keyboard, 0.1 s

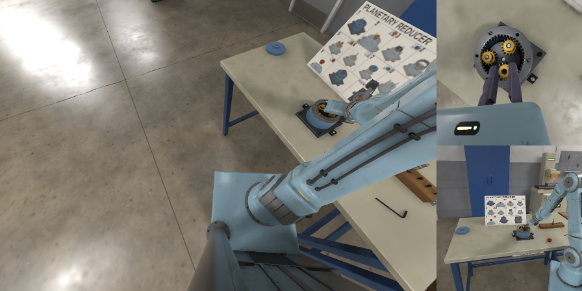R 479 463 379, 19 75 63, 96 0 -29, 18. Camera 1428, 0 90 43, 100 0 0

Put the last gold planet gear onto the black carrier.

> s1 i1 e2 x18
